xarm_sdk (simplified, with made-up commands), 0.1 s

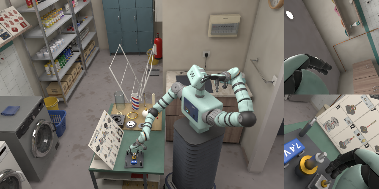R 537 -90 905, -2 -2 -100, 91 -42 -1, 34, tips 13 16 104, 20 62 105, 5 62 105. L 155 258 1630, 81 54 -21, -58 69 -44, 81, tips 13 10 103, 18 -89 104, 3 -90 105. Base. Camera 922 1086 2340, -32 -76 -57, -91 42 -6
right.set_servo_cartesian([537.2, -90.0, 905.2, -179.5, 1.5, 65.1])
right.set_gripper_position(357)
right.move_thumb(12.6, 15.7, 103.9)
right.move_index(20.0, 62.0, 105.0)
right.move_middle(5.0, 62.4, 104.9)
left.set_servo_cartesian([155.4, 257.5, 1629.9, -115.5, 60.6, -78.7])
left.set_gripper_position(850)
left.move_thumb(12.8, 10.4, 103.3)
left.move_index(17.8, -89.1, 104.2)
left.move_middle(3.4, -89.6, 105.2)
base.move(0.0, 0.0, 0.0)

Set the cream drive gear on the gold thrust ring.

right.set_servo_cartesian([536.0, -94.5, 934.3, -179.5, 1.5, 64.6])
right.set_gripper_position(362)
right.move_index(20.0, 62.4, 104.9)
right.move_middle(5.5, 62.7, 104.9)
left.set_servo_cartesian([154.9, 257.7, 1630.1, -115.4, 60.6, -78.6])
left.move_thumb(12.7, 10.3, 103.3)
left.move_index(17.8, -89.0, 104.3)
base.move(0.1, 0.1, 0.0)
